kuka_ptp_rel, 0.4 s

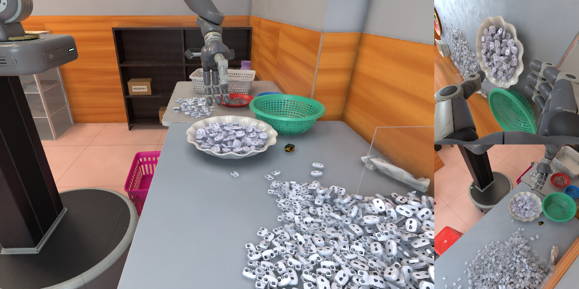R joints -14 49 8 92 -76 73 -63, 652 14 132, 11 -66 -75, -13 74 -67, 89, tips 0 -57 176, 30 55 178, 0 55 178, -30 55 178. Torso joints 712. Camera 614 -836 382, 3 89 -46, 100 -3 0

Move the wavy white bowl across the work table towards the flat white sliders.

PTP_REL {A1 -0.37, A2 0.59, A3 -0.20, A4 -0.39, A5 -0.25, A6 0.24, A7 0.27}
GRIP(79.5)
SET_thumb({thumb_x 0.0, thumb_y 5.5, thumb_z 0.0})
SET_index({index_x 0.0, index_y -5.4, index_z 0.0})
SET_middle({middle_x 0.0, middle_y -5.4, middle_z 0.0})
SET_ring({ring_x 0.0, ring_y -5.4, ring_z 0.0})
